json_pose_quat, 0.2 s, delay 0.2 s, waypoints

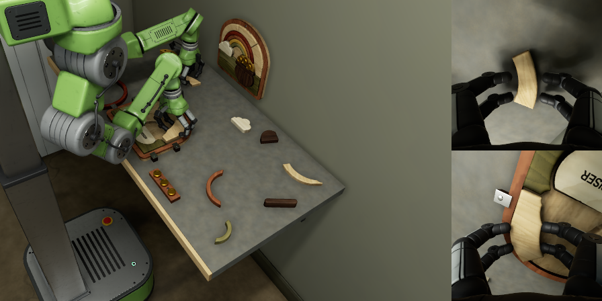R 372 -81 25, 5 -12 -99, -42 90 -13, 42, tips 18 -30 133, 18 28 131, -18 29 131, -18 -30 131. L 577 162 8, 0 0 -100, 93 36 0, 41, tips 18 29 131, 18 -29 131, -18 -28 131, -18 28 131. Base. Camera -167 -924 984, 47 51 -72, 80 -59 10
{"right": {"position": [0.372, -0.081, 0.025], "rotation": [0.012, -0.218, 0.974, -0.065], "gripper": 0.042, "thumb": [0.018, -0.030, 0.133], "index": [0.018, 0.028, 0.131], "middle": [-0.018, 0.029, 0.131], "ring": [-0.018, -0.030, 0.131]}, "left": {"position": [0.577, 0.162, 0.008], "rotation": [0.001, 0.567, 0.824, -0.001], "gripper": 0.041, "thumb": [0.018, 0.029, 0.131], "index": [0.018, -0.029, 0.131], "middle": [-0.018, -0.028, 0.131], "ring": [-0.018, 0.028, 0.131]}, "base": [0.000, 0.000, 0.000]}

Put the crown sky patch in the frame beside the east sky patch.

{"right": {"position": [0.372, -0.081, 0.019], "rotation": [0.014, -0.221, 0.973, -0.066], "gripper": 0.027, "thumb": [0.018, -0.025, 0.131], "index": [0.018, 0.021, 0.129], "middle": [-0.018, 0.020, 0.128], "ring": [-0.018, -0.021, 0.128]}, "left": {"position": [0.577, 0.162, 0.002], "rotation": [-0.001, 0.567, 0.824, -0.001], "gripper": 0.032, "thumb": [0.018, 0.024, 0.131], "index": [0.018, -0.024, 0.131], "middle": [-0.018, -0.023, 0.131], "ring": [-0.018, 0.023, 0.131]}}
